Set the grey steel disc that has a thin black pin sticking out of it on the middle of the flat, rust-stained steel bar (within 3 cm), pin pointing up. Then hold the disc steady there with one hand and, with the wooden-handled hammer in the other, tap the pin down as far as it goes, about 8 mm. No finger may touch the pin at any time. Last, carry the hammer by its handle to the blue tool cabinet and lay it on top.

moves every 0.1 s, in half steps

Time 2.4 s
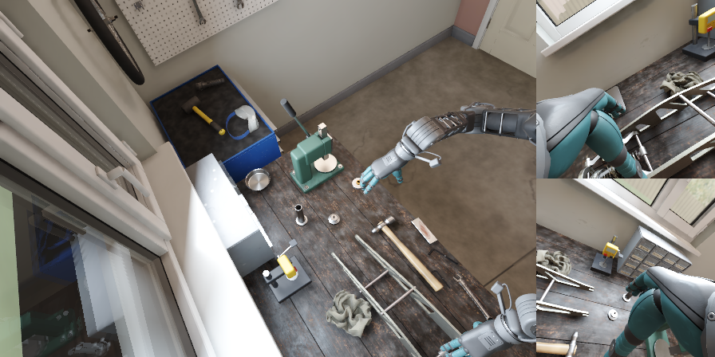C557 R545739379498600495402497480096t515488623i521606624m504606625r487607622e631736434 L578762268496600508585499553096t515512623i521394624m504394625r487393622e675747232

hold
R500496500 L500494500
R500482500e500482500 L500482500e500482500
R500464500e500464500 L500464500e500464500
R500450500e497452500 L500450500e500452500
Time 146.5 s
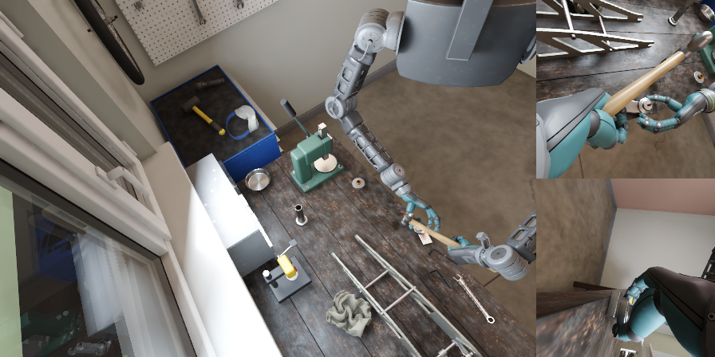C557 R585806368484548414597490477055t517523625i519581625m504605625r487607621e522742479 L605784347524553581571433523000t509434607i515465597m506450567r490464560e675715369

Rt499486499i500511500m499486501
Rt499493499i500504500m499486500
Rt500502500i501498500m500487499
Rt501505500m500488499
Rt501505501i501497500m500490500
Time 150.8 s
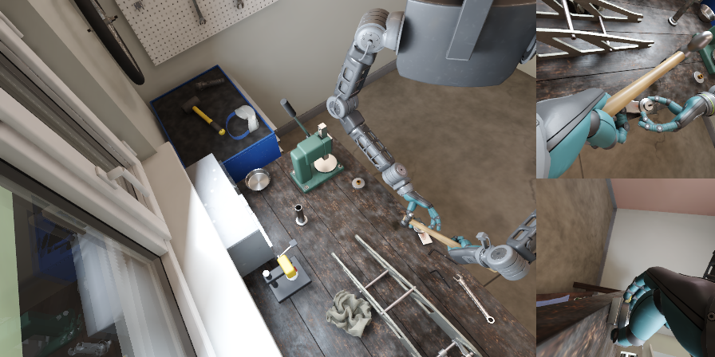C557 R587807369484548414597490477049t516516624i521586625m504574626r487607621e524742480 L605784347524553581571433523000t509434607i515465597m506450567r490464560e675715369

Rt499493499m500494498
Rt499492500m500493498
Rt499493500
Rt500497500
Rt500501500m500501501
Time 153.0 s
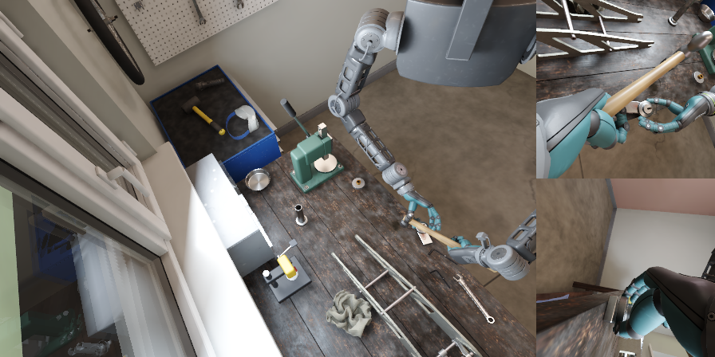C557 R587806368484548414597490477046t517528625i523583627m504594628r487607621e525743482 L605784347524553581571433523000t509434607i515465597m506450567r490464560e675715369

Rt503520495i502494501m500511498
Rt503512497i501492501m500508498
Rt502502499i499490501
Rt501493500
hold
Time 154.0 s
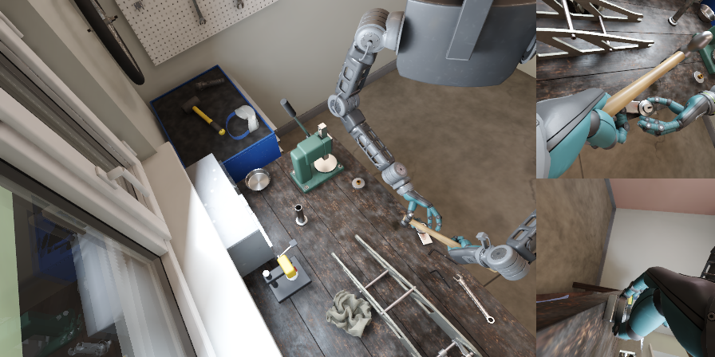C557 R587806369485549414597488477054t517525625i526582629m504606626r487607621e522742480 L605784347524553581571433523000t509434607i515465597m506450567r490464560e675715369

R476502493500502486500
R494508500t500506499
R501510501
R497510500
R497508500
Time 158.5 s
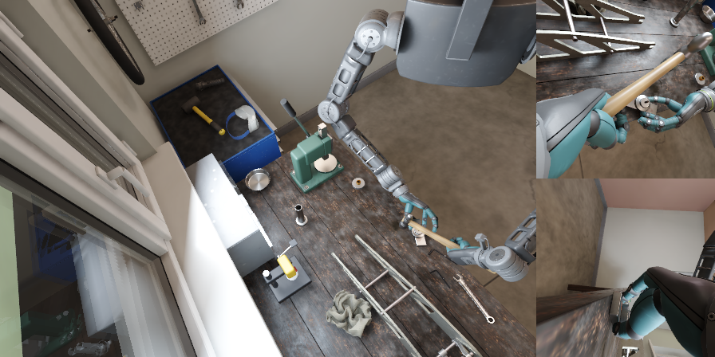C557 R584807368488550414595482476049t517526625i527573630m504606626r487607621e514738472 L604784346523553581570433524000t509434607i515465596m506450567r490464560e674715369

L500496497
hold
hold
hold
R499500499500490500500
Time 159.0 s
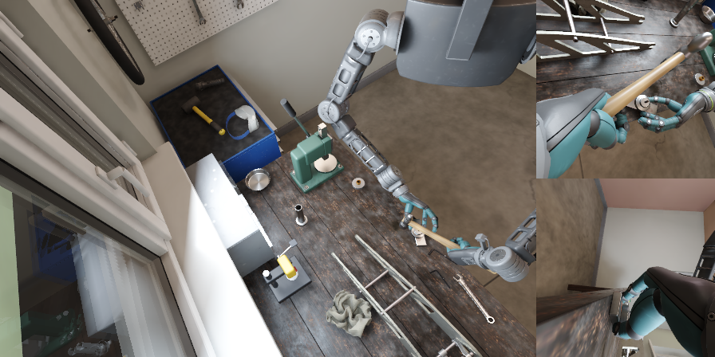C557 R584807368488550414595482476049t517526625i527573630m504606626r487607621e514738472 L604784346523553581570433524000t509434607i515465596m506450567r490464560e674715369

R497498497500480500500
R492498494500474500500
R497498497500500500500
hold
L497496494
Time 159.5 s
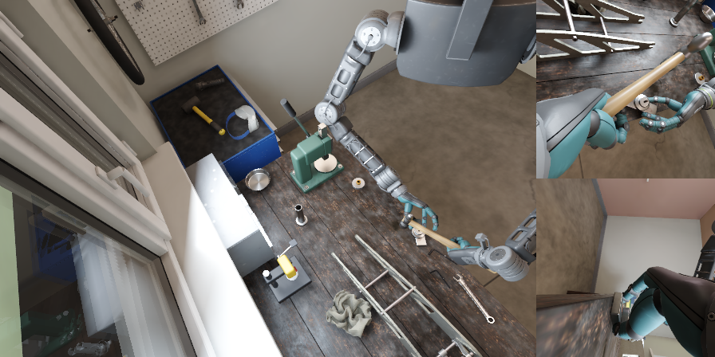C557 R585808369494550414597482482049t517525625i527572629m504606626r487607621e510736468 L604784347523553581570433524000t509434607i515465596m506450567r490464560e674715369

hold
hold
R499498496
Re504502507
Re509506511
Re509506514
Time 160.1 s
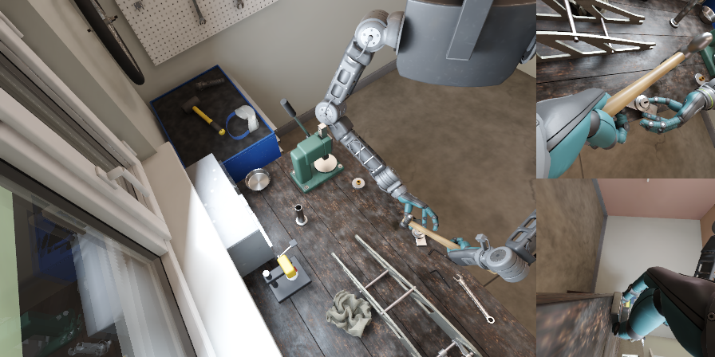C557 R585808369494550414597482482049t518525625i527572629m504606626r487607621e511736469 L604784346523553581570433524000t509434607i515465596m506450567r490464560e674715369

R500500500
hold
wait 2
Rt500503499i500499500
Rt498483499i498507500
Rt498484499i496507500
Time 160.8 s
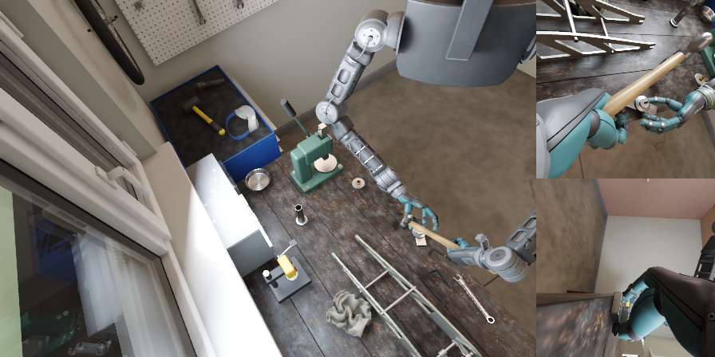C557 R585808369494550414597482482052t517523625i527573630m504606626r487607621e512737470 L604784346523553581570433524000t509434607i515465596m506450567r490464560e674715369

Rt498483499i496507500
Rt499491499i496507500
Rt500498500i498506500
Rt500502500i499506499
Ri500506499
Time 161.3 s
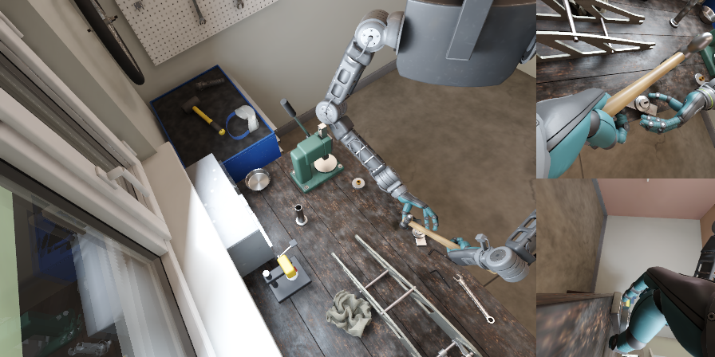C557 R585808369494550414597482482072t515508624i521583629m504606626r487607621e512737470 L604784346523553581570433524000t509434607i515465596m506450567r490464560e674715369

Ri500506499
Ri500506499
Ri500506498
Ri500506498
Ri500506498
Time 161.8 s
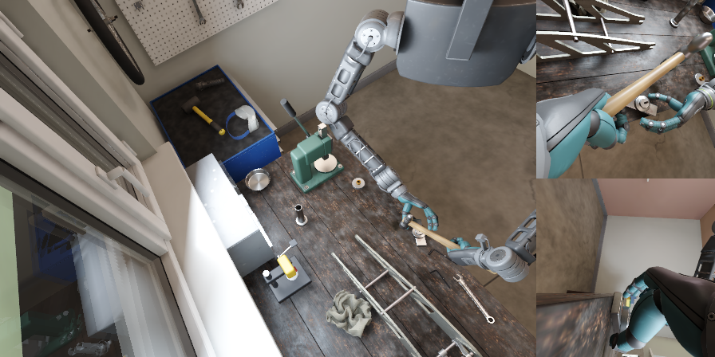C557 R585808369494550414597482482075t515509624i522592627m504606626r487607621e512737470 L604784346523553581570433524000t509434607i515465596m506450567r490464560e674715369

Ri500501499
Ri500498499e509506511
Ri500496500e517510523
R501500501i500496500e521512527
Ri500496500e520510523
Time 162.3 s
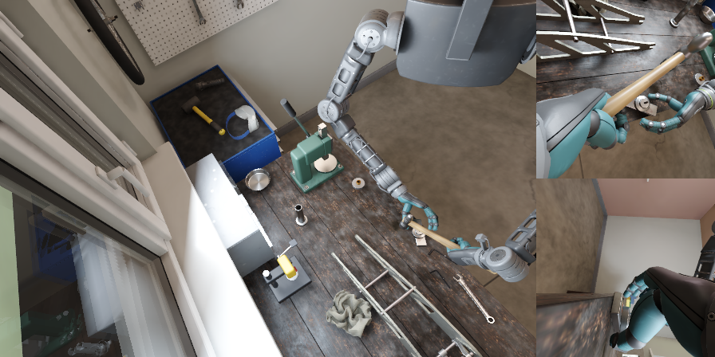C557 R585807369494550414597482482074t515509624i521591626m504606626r487607621e515739473 L604784346523553581570433524000t509434607i515465596m506450567r490464560e674715369

Re520508520
R500500500e517508517
Re516508516
Re514506514
Re514504511
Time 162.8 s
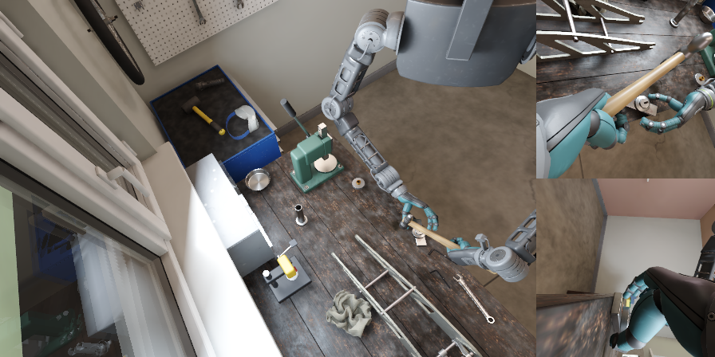C557 R585807369493550414597482482073t515509624i521588626m504606626r487607621e519740477 L604784346523553581570433524000t509434607i515465596m506450567r490464560e674715369

R500500500e514504511
Re513506510
Re513506510
R503500500500498500500e513504510
Re513504510
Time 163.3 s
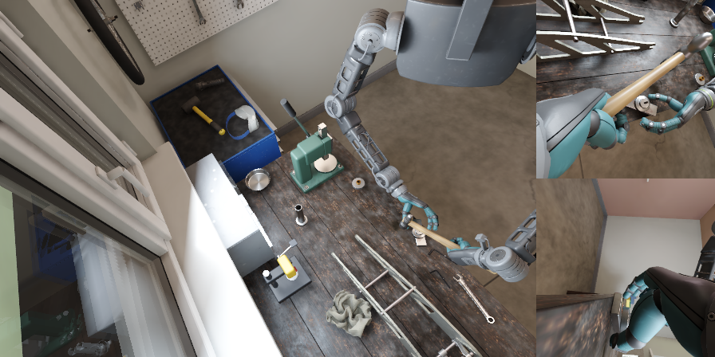C557 R585807369494550414597482482073t515509624i521588626m504606626r487607621e522742480 L604784346523553581570433524000t509434607i515465596m506450567r490464560e674715369

hold
Re510502507
hold
R500500500
hold
hold
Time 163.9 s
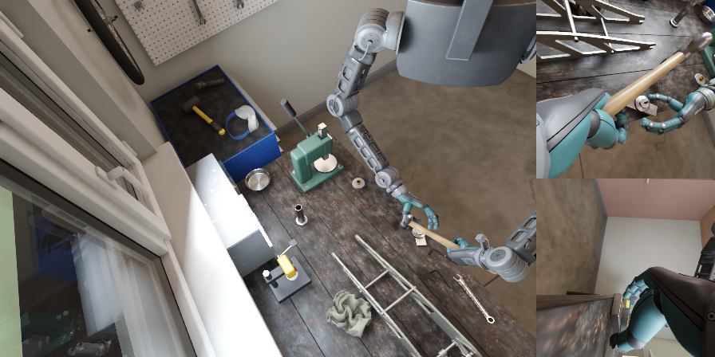C557 R585808369494550414597482483073t515509624i521588626m504606626r487607621e524742481 L604784346523553581570433524000t509434607i515465596m506450567r490464560e674715369

hold
hold
Re510504507
hold
Re517504511
hold
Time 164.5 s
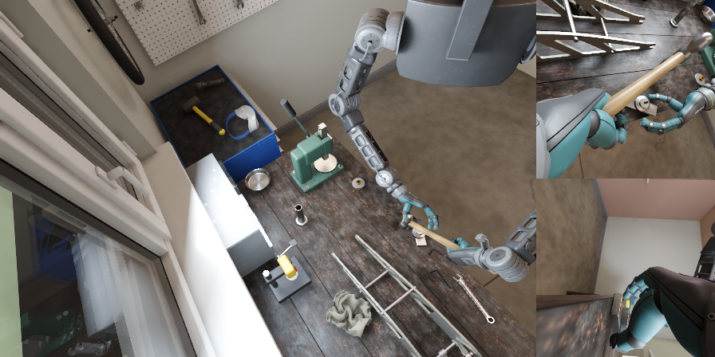C557 R585807369494550414597482482073t515509624i521588626m504606626r487607621e526743483 L604784346523553581570433524000t509434607i515465596m506450567r490464560e674715369

Re520504511
R500500500
Re523504511
R500500500
hold
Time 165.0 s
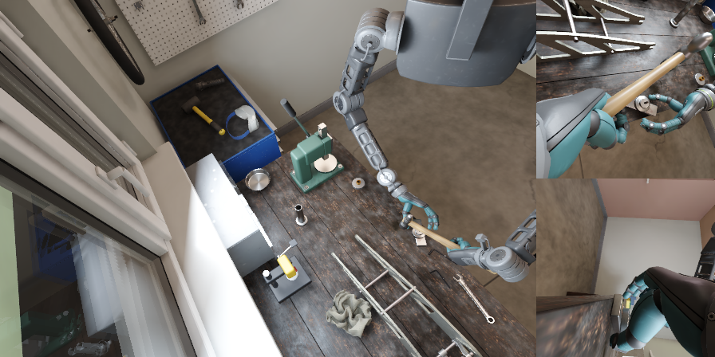C557 R585808369494550414597482482073t515509624i521588626m504606626r487607621e530743485 L604784346523553581570433524000t509434607i515465596m506450567r490464560e673715369

hold
R499500501
R499498513501500510500
R496498527501500518500
R489502534501500524500
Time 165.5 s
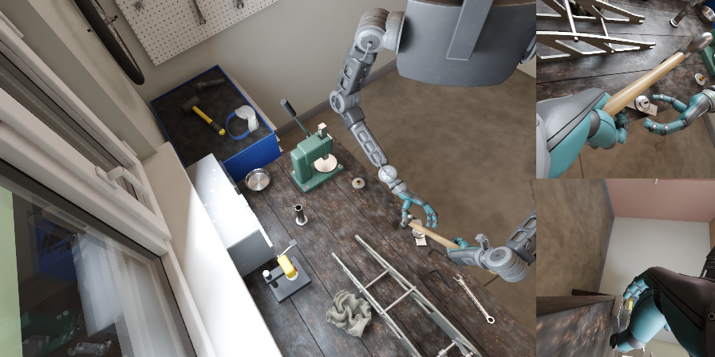C557 R584807372489550414598490482073t515509624i521588626m504606626r487607621e527742487 L604784346523553581570433524000t509434607i515465596m506450567r490464560e674715369

R485508533501500524500
R482506518
R482502504500500506500
R484500499
R482500496i499499500
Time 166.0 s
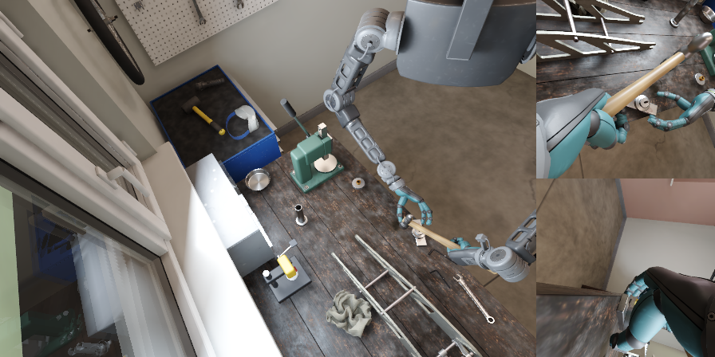C557 R580808376485549414598499482074t515509624i522590625m504606626r487607621e521740488 L604784346523553581570433524000t509434607i515465596m506450567r490464560e674715369

R480500494i499497500
R480500494i498495500
R482500496i499493500
R482500496i499491500
R487498496i500492500
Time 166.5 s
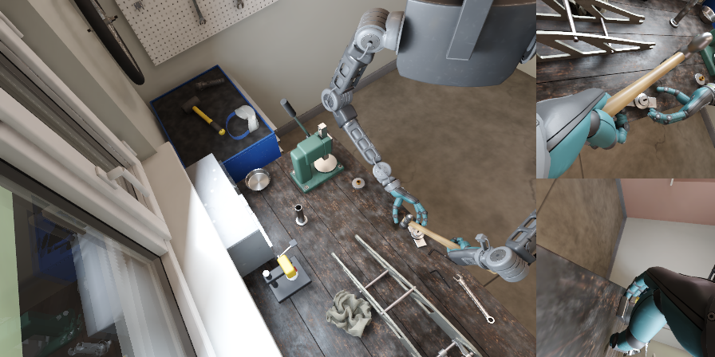C557 R576809375485549414598499482071t515509624i520585625m504606626r487607621e519740488 L604784346523553581570433524000t509434607i515465596m506450567r490464560e674715369

hold
Ri501499500
R500500500i502504500
Ri502509500
R504496501i501507500
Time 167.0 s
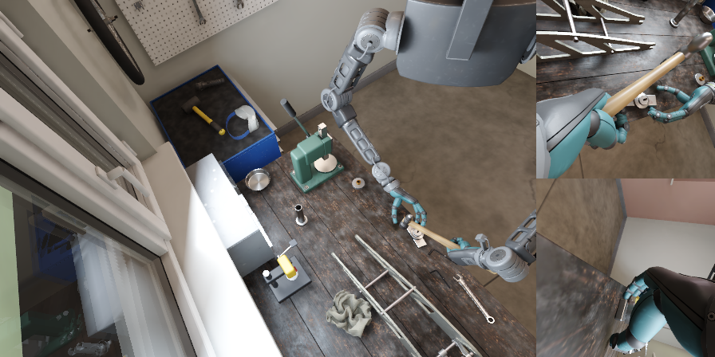C557 R575808375485549414598499482073t515509624i522588625m504606626r487607621e519739488 L604784346523553581570433524000t509434607i515465596m506450567r490464560e674715369

R513484501i499505500
R520472497500502497500i499500500
R528462486497506492500i499498500
R532466473497510489500
R528478458497512489500i500498500
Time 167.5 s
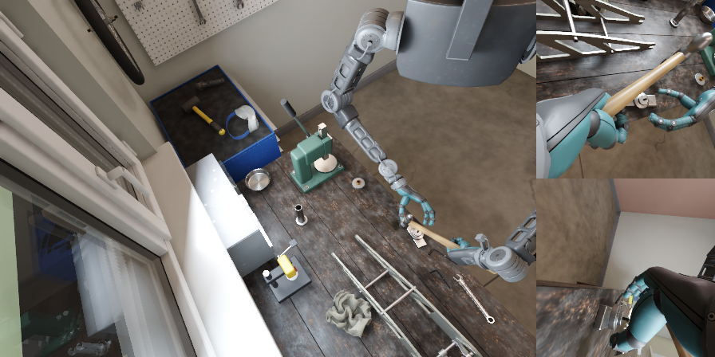C557 R581801371483549414597493477073t515509624i521589625m504606626r487607621e519740486 L604784346523553581570433524000t509434607i515465596m506450567r490464560e673715369

R513492448497508492500
R500500449
R493500462
hold
R499500496
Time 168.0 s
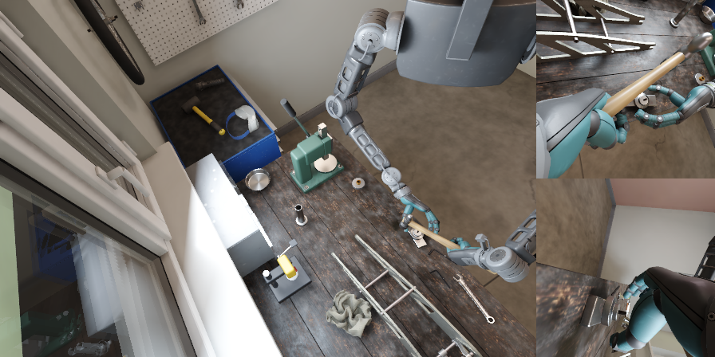C557 R581801362483549414596490475073t515509624i521588625m504606626r487607621e523742480 L604784346523553581570433524000t509434607i515465596m506450567r490464560e674715369

hold
R499500499
R499504499
R500514497
R500522497
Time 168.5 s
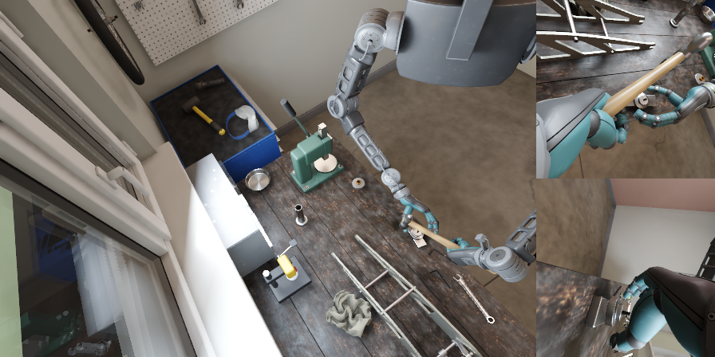C557 R581803362483549414596490475073t515509624i521588625m504606626r487607621e524742480 L604784346523553581570433524000t509434607i515465596m506450567r490464560e674715369

R500522497
R499518499
R499510501
hold
hold
hold
